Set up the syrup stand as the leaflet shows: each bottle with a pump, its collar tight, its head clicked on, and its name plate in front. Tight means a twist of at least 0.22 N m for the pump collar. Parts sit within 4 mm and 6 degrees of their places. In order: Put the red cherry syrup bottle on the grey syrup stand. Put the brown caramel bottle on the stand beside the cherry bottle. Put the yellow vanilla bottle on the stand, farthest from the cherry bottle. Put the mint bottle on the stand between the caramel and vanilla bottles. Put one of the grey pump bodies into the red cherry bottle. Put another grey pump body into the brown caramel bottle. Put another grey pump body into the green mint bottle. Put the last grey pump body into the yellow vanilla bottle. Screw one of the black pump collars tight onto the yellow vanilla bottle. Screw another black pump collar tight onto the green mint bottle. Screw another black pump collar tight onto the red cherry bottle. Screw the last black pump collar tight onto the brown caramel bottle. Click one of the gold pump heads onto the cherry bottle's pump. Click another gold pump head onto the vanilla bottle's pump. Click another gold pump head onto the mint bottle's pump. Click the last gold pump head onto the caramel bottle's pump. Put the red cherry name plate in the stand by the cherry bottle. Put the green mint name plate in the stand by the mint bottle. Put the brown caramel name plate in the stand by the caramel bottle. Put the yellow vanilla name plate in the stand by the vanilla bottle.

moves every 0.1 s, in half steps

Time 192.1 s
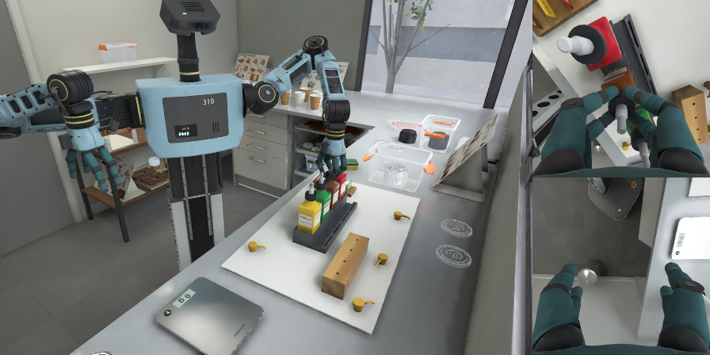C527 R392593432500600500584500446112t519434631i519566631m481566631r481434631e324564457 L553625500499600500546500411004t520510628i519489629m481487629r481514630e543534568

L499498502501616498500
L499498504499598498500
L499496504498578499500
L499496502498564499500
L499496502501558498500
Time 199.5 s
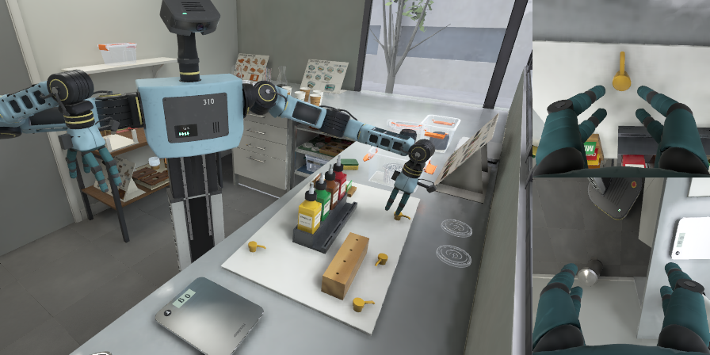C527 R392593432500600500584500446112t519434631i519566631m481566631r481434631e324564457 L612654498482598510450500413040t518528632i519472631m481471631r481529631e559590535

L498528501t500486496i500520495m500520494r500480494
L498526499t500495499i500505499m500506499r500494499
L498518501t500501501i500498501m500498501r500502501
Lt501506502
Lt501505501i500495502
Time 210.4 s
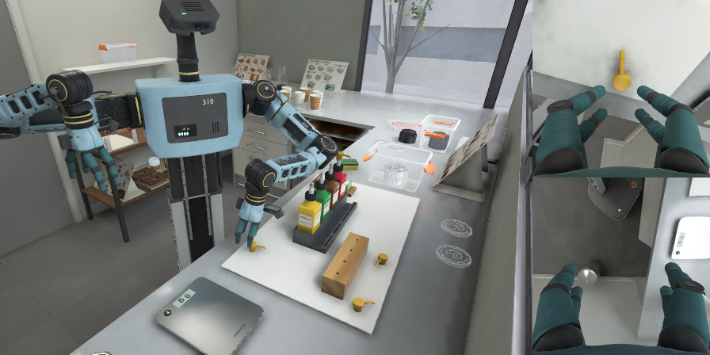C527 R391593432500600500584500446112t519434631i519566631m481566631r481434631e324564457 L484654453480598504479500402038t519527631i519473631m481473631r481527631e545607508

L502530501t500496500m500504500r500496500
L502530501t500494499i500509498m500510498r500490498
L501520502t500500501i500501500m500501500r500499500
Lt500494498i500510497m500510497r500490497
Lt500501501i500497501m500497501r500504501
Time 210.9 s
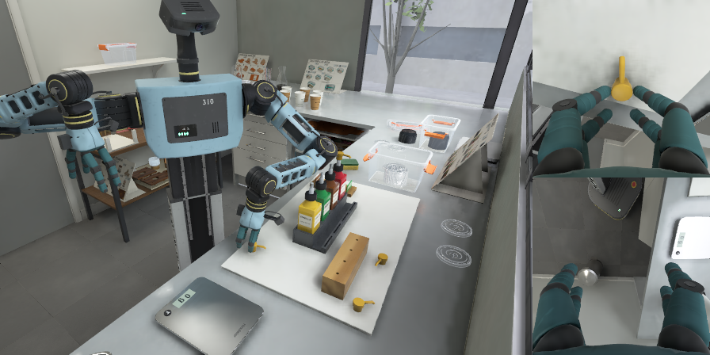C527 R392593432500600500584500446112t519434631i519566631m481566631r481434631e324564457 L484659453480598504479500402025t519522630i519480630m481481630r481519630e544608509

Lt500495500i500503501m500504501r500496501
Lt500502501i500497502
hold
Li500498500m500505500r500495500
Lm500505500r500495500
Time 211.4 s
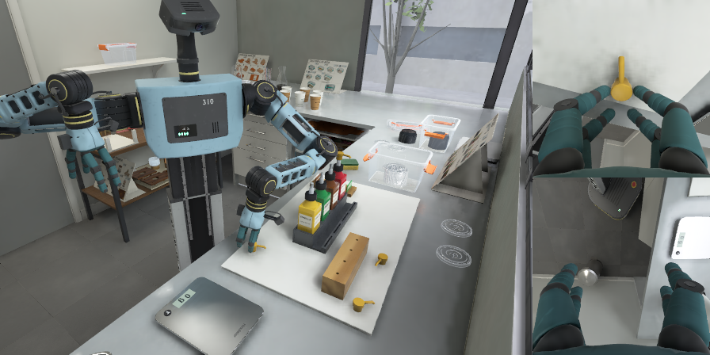C527 R391593432500600500584500446112t519434631i519566631m481566631r481434631e324564457 L484659453480598504479500402029t519523631i519478631m481484631r481516631e544608509

Lt500493498i500510497m500509497r500492497
Lt500481493i500528488m500524487r500476487
Lt500490500i500504500m500501500r500499500
Lt500493498i500512496m500508497r500492497
Lt500482493i500529486m500521488r500479488
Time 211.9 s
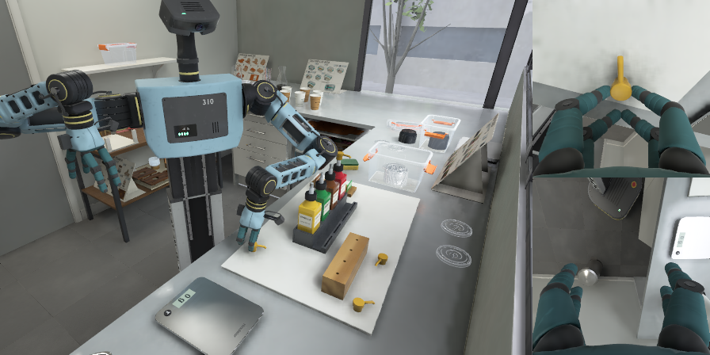C527 R391593432500600500584500446112t519434631i519566631m481566631r481434631e324564457 L484659453480598504479500402022t519519631i519480631m481494628r481507628e544608509

Lt500473485i500543471m500535473r500465473
Lm500533474r500467474
Lt500472485i500543470m500534473r500466473
hold
Lt500473486
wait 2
L503478503500502500500
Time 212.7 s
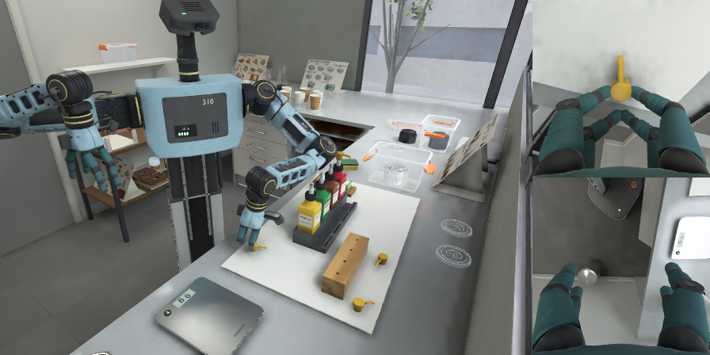C527 R391593432500600500584500446112t519434631i519566631m481566631r481434631e324564457 L484659453480598504479500402020t519517630i519481631m481496628r481505628e544608509

L512458503500504500500
L527438508500508500500
L546426515500512500500
L566414525501516498500
L579404530501518498500
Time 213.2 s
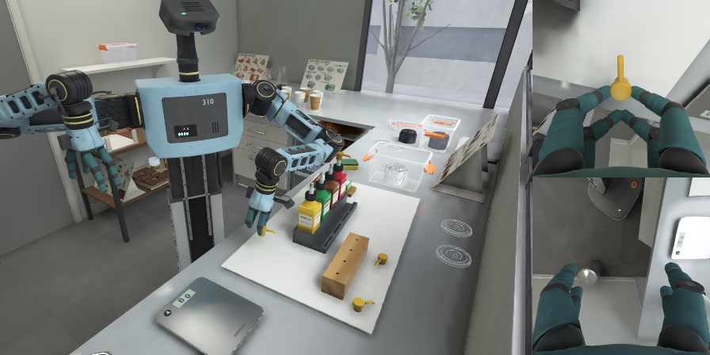C527 R391593432500600500584500446112t519434631i519566631m481566631r481434631e324564457 L493644456481598505471499404020t519517630i519481631m481496628r481505628e550602511

L586396532501520498500
L590394534502520499500
L590392534502520499500
L590392534503522497500e535426539
L588392533501522496500e530428542
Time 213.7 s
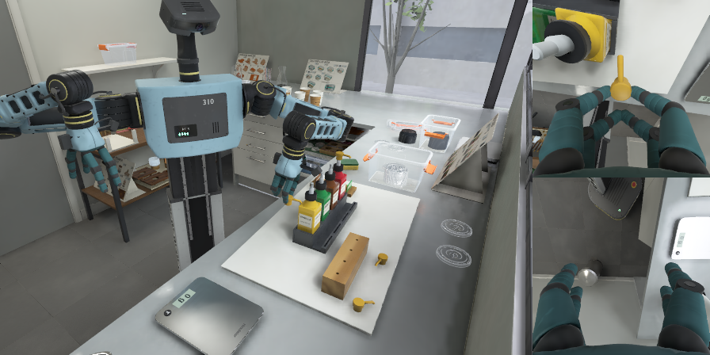C527 R392593432500600500584500446112t519434631i519566631m481566631r481434631e324564457 L513620463483598508457500410020t519517630i519481631m481496628r481505628e559588521

L588394533501520496500e524422540
L583402531501518498500e516434538
L571420528502518499500e513448537
L548462522502514501500e505466526
L525504515501510498500e502484521
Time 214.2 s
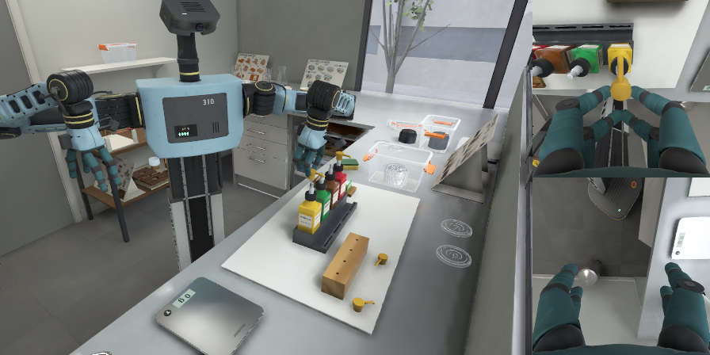C527 R392593432500600500584500446112t519434631i519566631m481566631r481434631e324564457 L527603468485598510446500416020t519517630i519481631m481496628r481505628e563574530

L508520508
L503514505501502498500
hold
L499500502
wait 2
L498502501
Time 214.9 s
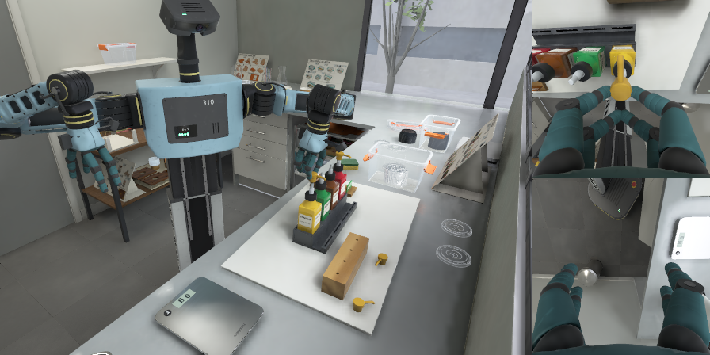C527 R392593432500600500584500446112t519434631i519566631m481566631r481434631e324564457 L529606469486598511444501417020t519517630i519481631m481496628r481505628e563574532

L498506499
L498510499
L498512499
L499512502
L499512502
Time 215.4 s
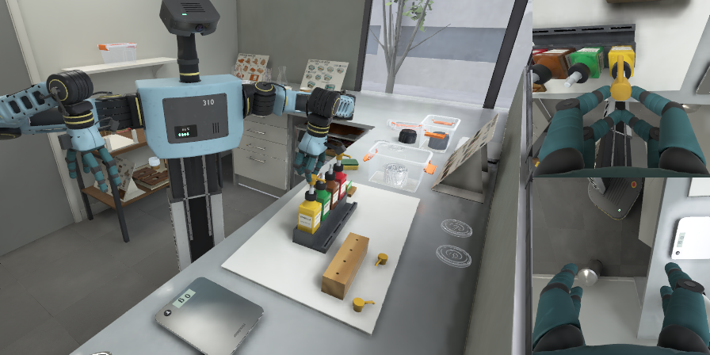C527 R392593432500600500584500446112t519434631i519566631m481566631r481434631e324564457 L528608468486598511444501417020t519517630i519481631m481496628r481505628e563574531

L499512502
L499514502
L499516502
L499518502
L499520502
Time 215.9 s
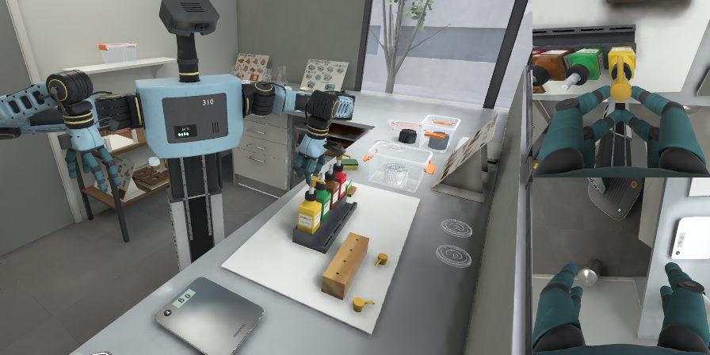C527 R391593432500600500584500446112t519434631i519566631m481566631r481434631e324564456 L528610469487599510444501417020t519517630i519481631m481496628r481505628e563574532

L499520502
L499514502
hold
Lt500474487
hold
Lt500473485i500543471
Lt500479490i500535481m500527481r500473481
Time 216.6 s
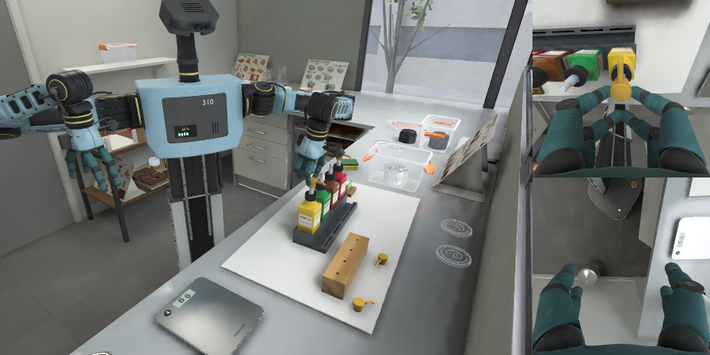C527 R391593432500600500584500446112t519434631i519566631m481566631r481434631e324564456 L528611469487599510444501417020t519517629i519481631m481496628r481505628e563575532

L499508502t500492498i500513496m500510495r500490495
L499504502t500501500i500499500m500499500r500501500
Lt500503500i500497500m500497500r500503500
L499502502t500505500i500496500m500495500r500505500
Lt500512501i500490500m500482501r500517501
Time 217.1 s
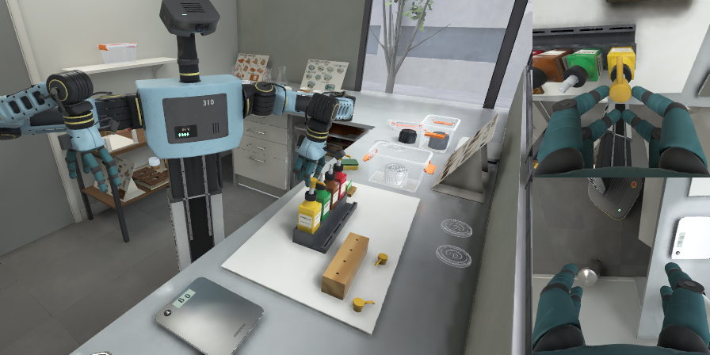C527 R392593432500600500584500446112t519434631i519566631m481566631r481434631e324564456 L528612468486599511444501417028t519521629i519477631m481491628r481509628e563575532

Lt500511501i500489500m500482502r500518502
Lt500505501i500495500m500484502r500515502
L499494502i500500501r500509501
L501480502500496500500i500503500m500495501r500505501
L504464501500486500500i500501500m500496500r500504500
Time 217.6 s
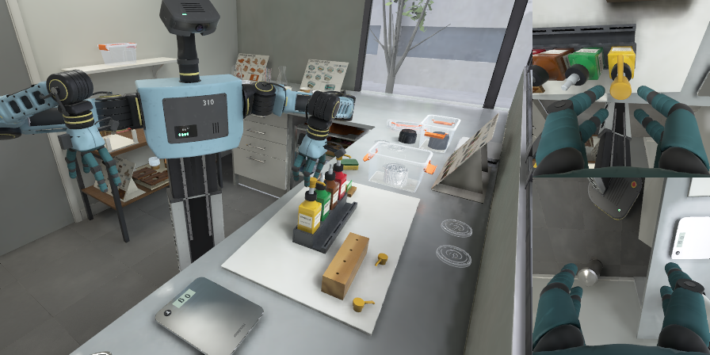C527 R392593432500600500584500446112t519434631i519566631m481566631r481434631e324564457 L529609468486598510446501416041t519528631i519471631m481473631r481527631e563575532

L514460494502462501500r500503501
L529464485502436501500t500501500m500498500
L549478474502410501500
L565490466500394500500
L575498461500386500500
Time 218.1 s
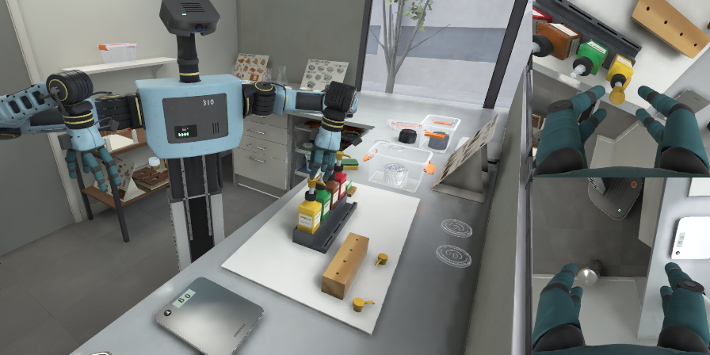C527 R392593432500600500584500446112t519434631i519566631m481566631r481434631e324564457 L538604463482598502502502400042t519529631i519471631m481471631r481529631e563573533

L578500457498384499500
L581500456498382499500
L579500456498382499500
L578500457498382499500
L576500457499382498500
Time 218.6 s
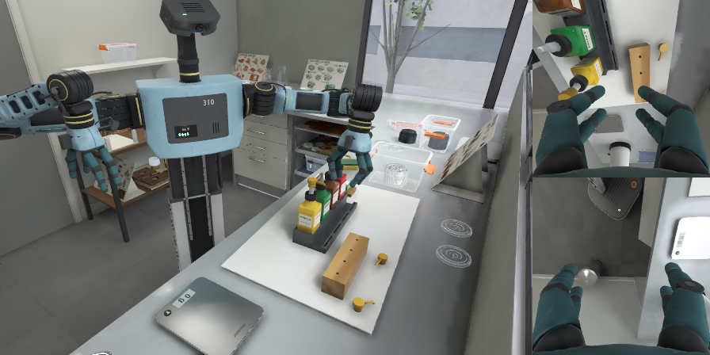C527 R392593432500600500584500446112t519434631i519566631m481566631r481434631e324564457 L554604453486598488575503434042t519529631i519471631m481471631r481529631e563573533

L576502457499382498500e500498479
L574506458499382498500e499498473
L569514461499382498500
L564520464499382496500
L557530468499382496500
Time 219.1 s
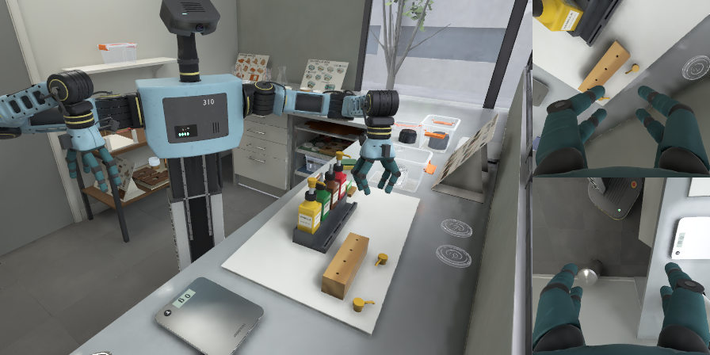C527 R392593432500600500584500446112t519434631i519566631m481566631r481434631e324564457 L573607443503598482596502529042t519529631i519471631m481471631r481529631e563573527

L549540472499382496500
L541552478499382496500
L536562483499384496500
L528576487499392496500
L525592491499406496500
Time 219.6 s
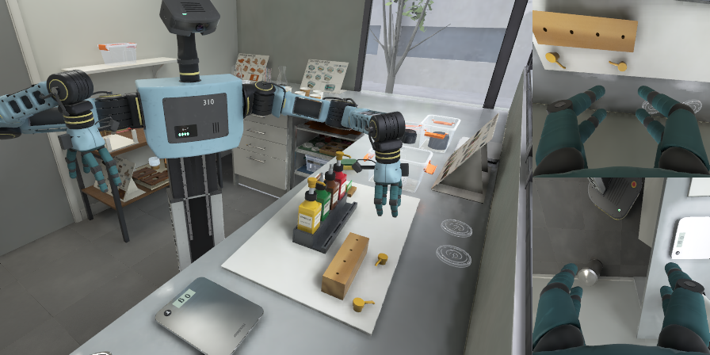C527 R392593432500600500584500446112t519434631i519566631m481566631r481434631e324564457 L581618439516598491545500589042t519529631i519471631m481471631r481529631e561577518

L525614492499440496500
L524628494
L523628498499492498500
L521616500
L515594500
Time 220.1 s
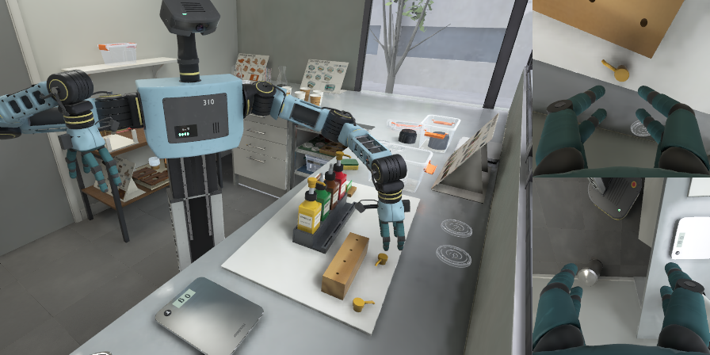C527 R392593432500600500584500446112t519434631i519566631m481566631r481434631e324564457 L588647437519598496519500598042t519529631i519471631m481471631r481529631e558586514

L506572502
L499542502
hold
hold
L499500502
hold
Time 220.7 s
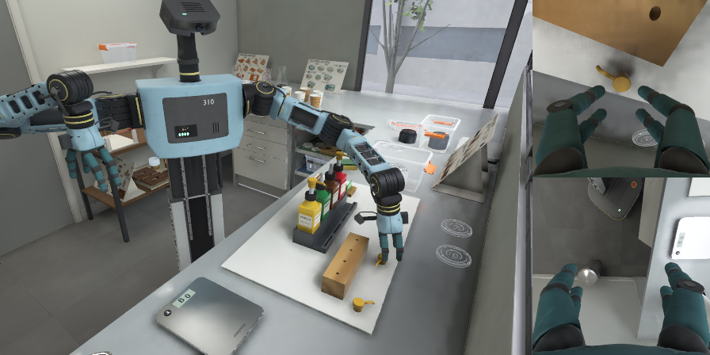C527 R392593432500600500584500446112t519434631i519566631m481566631r481434631e324564457 L588654437520598496520500598042t519529631i519471631m481471631r481529631e557589513

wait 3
L498498501
hold
L498498501
hold
L498498501
hold
hold
L501508502t500496500i500505500m500505500r500495499
L503518503502498501500
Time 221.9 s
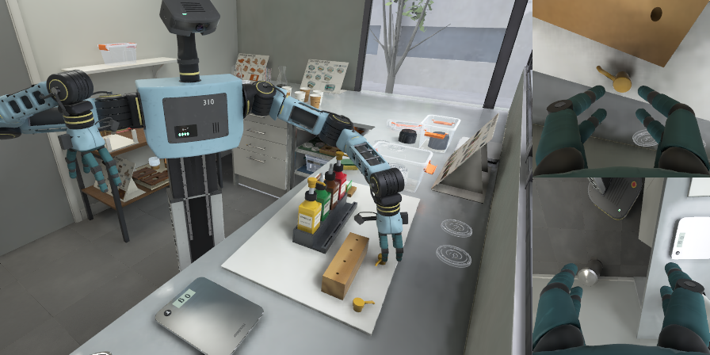C527 R392593432500600500584500446112t519434631i519566631m481566631r481434631e324564457 L588654437520598496520500598041t519529631i519471631m481471631r481529631e556589513

L501526502t500496500
L499526502i500505499m500504499r500495499
Lt500491498i500514496m500514496r500485496
L499508504t500497500i500505499m500505499r500495499
Lt500492498i500511497m500512497r500489497
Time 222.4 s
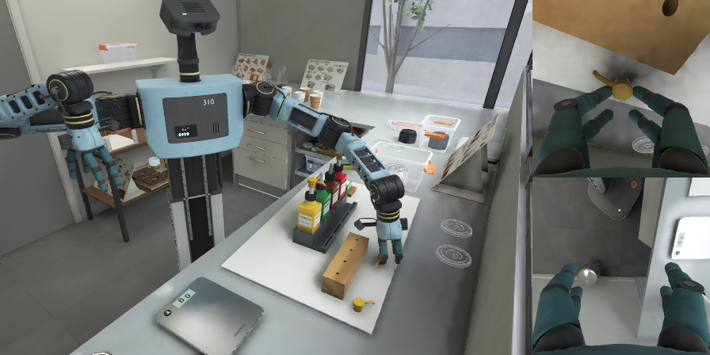C527 R392593432500600500584500446112t519434631i519566631m481566631r481434631e324564457 L588659437519598497519499598024t519521630i519481629m481483629r481517629e555591511

Lt500503501i500496501m500500502r500500502
Lm500500502
Lm500499502r500501502
Li500498501m500502501r500498501
Li500498501m500503501r500497501
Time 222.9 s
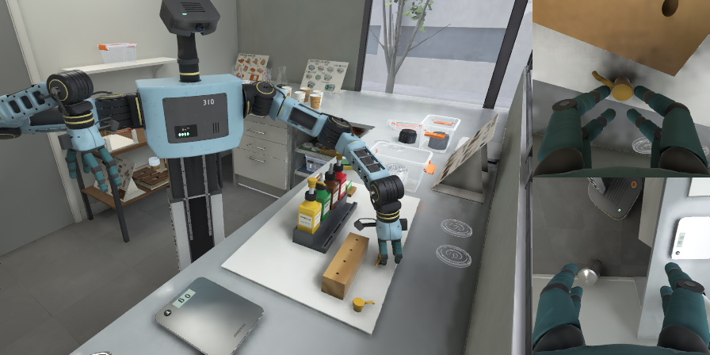C527 R392593432500600500584500446112t519434631i519566631m481566631r481434631e324564457 L588659437520598497519499598030t519524631i519478631m481485631r481515631e555591511

Lm500504500r500497500
Lt500493499i500509498m500508497r500492497
Lt500481493i500528488m500524487r500476487
Lt500491500i500510500m500500501r500500501
Lt500495499i500508498m500504499r500496499
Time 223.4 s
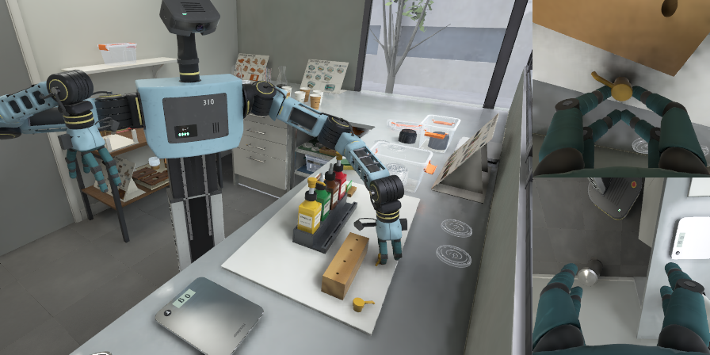C527 R392593432500600500584500446112t519434631i519566631m481566631r481434631e324564457 L588659437520598497519499598022t519520631i519481631m481493629r481507629e555591511

Lt500484494i500525489m500519490r500482490
Lt500473486i500540474m500533475r500467475
Lt500472484i500542471m500533472r500467473
Lt500472485i500543470m500534472r500466473
hold
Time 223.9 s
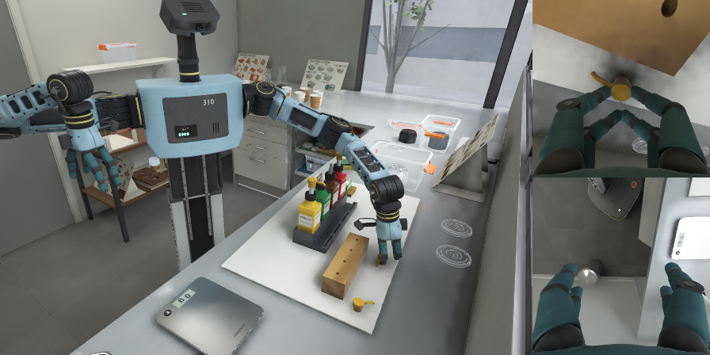C527 R392593432500600500584500446112t519434631i519566631m481566631r481434631e324564457 L588659437520598497519499598020t519518629i519482631m481496628r481505628e555591511

Lm500533473
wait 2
L498478501
L493456502500504500500
L488436505500522500500
L486430506498546499500
L483426510498574501500
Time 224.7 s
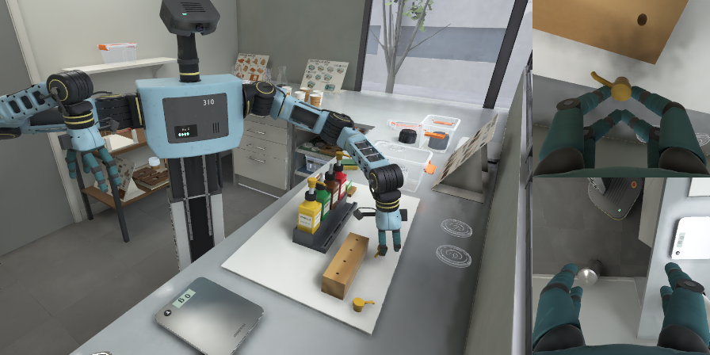C527 R392593432500600500584500446112t519434631i519566631m481566631r481434631e324564457 L587650438519598494531500595020t519518629i519482631m481496628r481505628e558588515

L481426515499598502500
L478428521499612502500e519462551
L475432524499616502500
L471436529499618502500
L468442535499618502500
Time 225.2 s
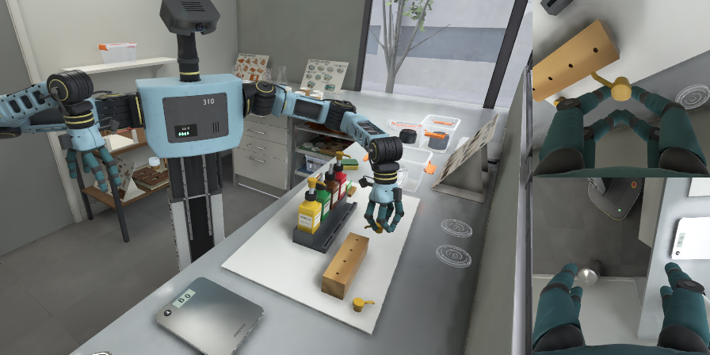C527 R392593432500600500584500446112t519434631i519566631m481566631r481434631e324564457 L581635441508598482591500542020t519518629i519482631m481496628r481505628e562580527

L464444540499618502500
L460448545499618502500
L459452551499618502500
L456456552499618502500
L453458556501618502500
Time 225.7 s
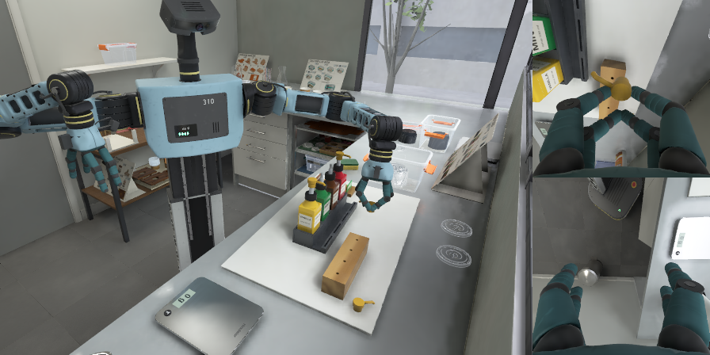C527 R392593432500600500584500446112t519434631i519566631m481566631r481434631e324564457 L573623451490598482589501455020t519518629i519482631m481496628r481505628e563575536

L453458556501620502500
L453460556501620502500
L451460555501618502500t500473487i500543469
L451460557501618502500
L451460557501618502500
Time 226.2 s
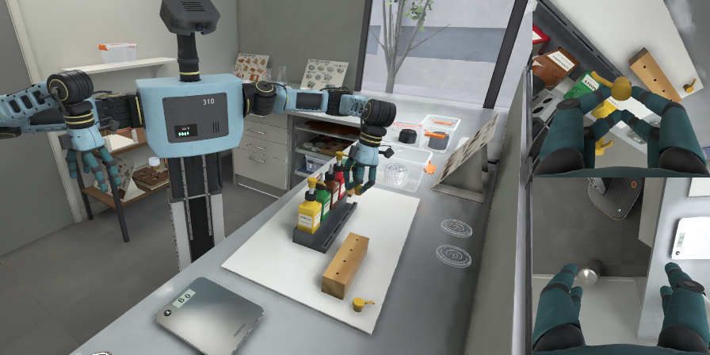C527 R392593432500600500584500446112t519434631i519566631m481566631r481434631e324564457 L562615464480598497519501402020t519518630i519482631m481496628r481505628e563572540

L451460557501618502500
L451458557501618502500
L451460557501618502500
L451460557502620501500
L450460559502618501500
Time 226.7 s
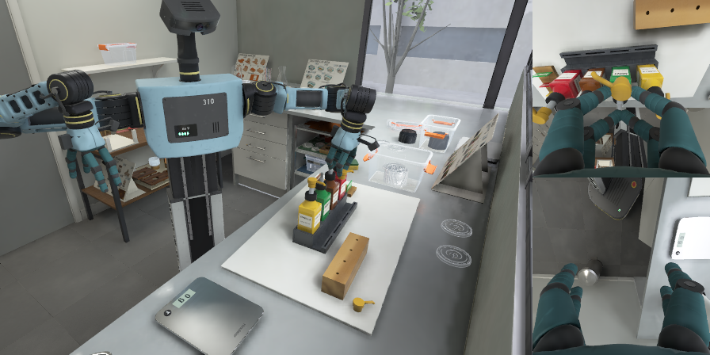C527 R392593432500600500584500446112t519434631i519566631m481566631r481434631e324564457 L551606476486598515434502425020t519518630i519482631m481496628r481505628e562570543

Re500502500 L451462557502616501500e498478514
L459476549501608502500e498478516
L468492539501596502500e498486516
L480514526501570502500e498496514
L492526514502544501500e497500512
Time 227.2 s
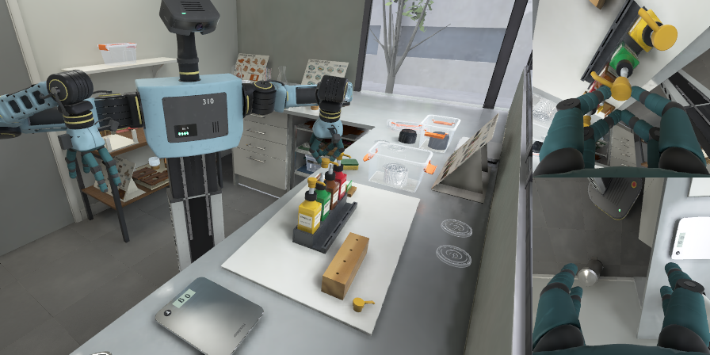C527 R392593432500600500584500446112t519434631i519566631m481566631r481434631e324564457 L544601486500598520401502489020t519518630i519482631m481496628r481505628e562567547

L498524508
L499512504500508500500
hold
hold
hold
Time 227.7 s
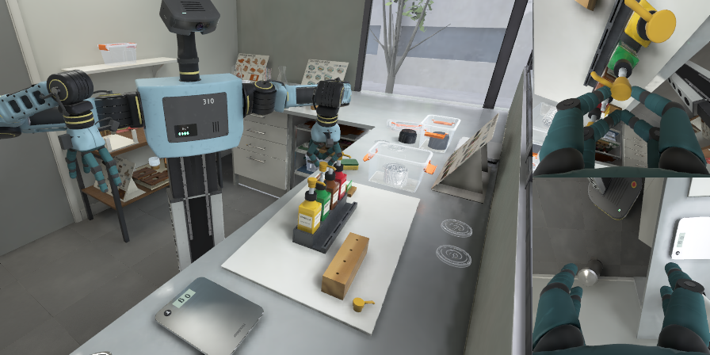C527 R392593432500600500584500446112t519434631i519566631m481566631r481434631e324564457 L543605487503598521400502503020t519518630i519482631m481496628r481505628e562567548

L499504504498500501500
L497508503t500474487i500544468
L497512503
L499512504498500499500
L499512504
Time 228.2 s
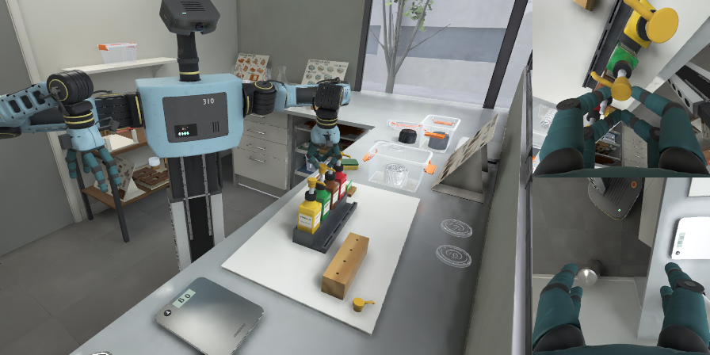C527 R392593432500600500584500446112t519434631i519566631m481566631r481434631e324564457 L543607487502598520400502503020t519518630i519482631m481496628r481505628e561566549

L499512502
L498512501
L498512501
L498514501
L499516502
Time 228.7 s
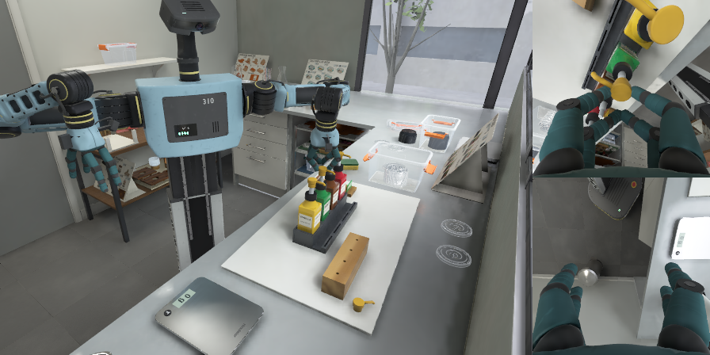C527 R392593432500600500584500446112t519434631i519566631m481566631r481434631e324564457 L543609487502598519400502503020t518518630i519482631m481496628r481505628e561567550

L499518502
L499520502
hold
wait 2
L500506500t500486495i500525488m500519489r500481489
L500504500t500501500i500501500m500499500r500499500
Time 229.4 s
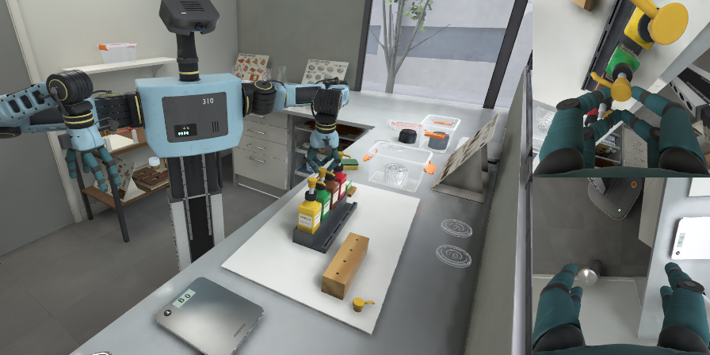C527 R391593432500600500584500446112t519434631i519566631m481566631r481434631e324564457 L543611487503598518400502503020t518518630i519482631m481496628r481505628e561567550

L500502500t500502500i500498500m500498500r500502500
Lt500504500i500496500m500496500r500504500
Lt500510501i500491500m500485501r500516501
Lt500512501i500490500m500482502r500518502
L497498503t500507501i500490500m500483502r500516502
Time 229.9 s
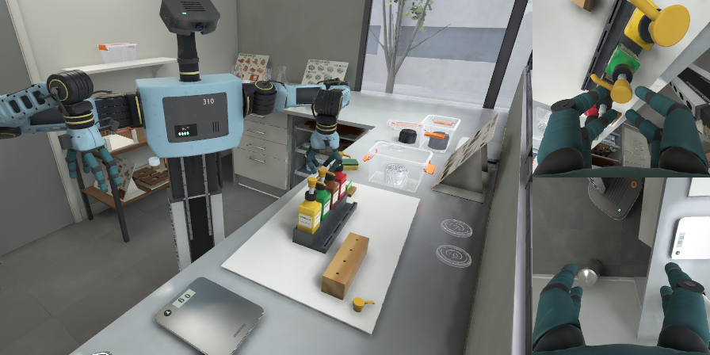C527 R392593432500600500584500446112t519434631i519566631m481566631r481434631e324564457 L543611487502598519400502503038t518528631i519474631m481483630r481517630e561567550

L497494503t500500501i500497500r500510501
L499476502t500497500i500501500m500494501
L500458500t500498500
L499446496r500502501
L497446495
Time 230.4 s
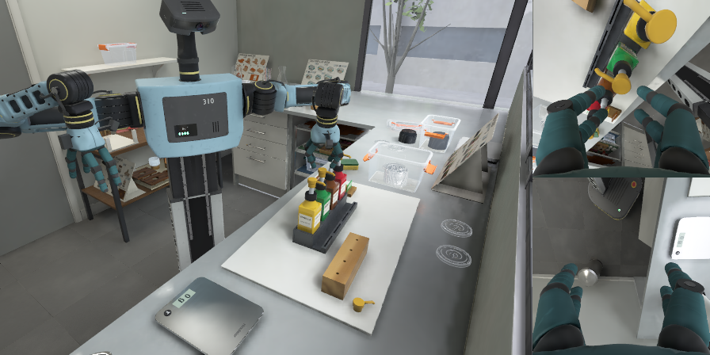C527 R392593432500600500584500446112t519434631i519566631m481566631r481434631e324564457 L543605487502598519400502503040t518528631i519471631m481473631r481527631e561566549

L497464495
L498482499
hold
hold
hold
hold
